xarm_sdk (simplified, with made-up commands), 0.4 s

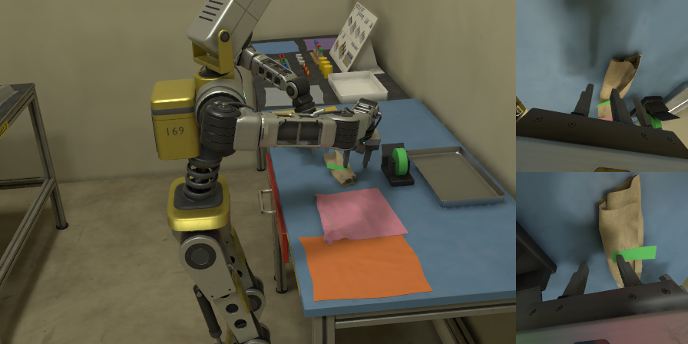R 447 162 906, -7 31 -95, -100 1 8, 51. L 349 236 929, 28 -32 -90, 96 0 29, 31. Base. Camera 67 -1479 1713, 4 90 -44, 100 -7 -6
right.set_servo_cartesian([446.6, 161.9, 906.3, 175.3, 18.2, -91.8])
right.set_gripper_position(393)
left.set_servo_cartesian([349.5, 235.8, 928.9, 162.1, 18.0, 84.3])
left.set_gripper_position(240)
base.move(0.0, 0.0, 0.0)

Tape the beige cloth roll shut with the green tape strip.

right.set_servo_cartesian([446.5, 162.0, 902.3, 175.7, 18.0, -91.7])
left.set_servo_cartesian([358.2, 266.9, 938.1, 171.1, 20.2, 86.8])
left.set_gripper_position(325)
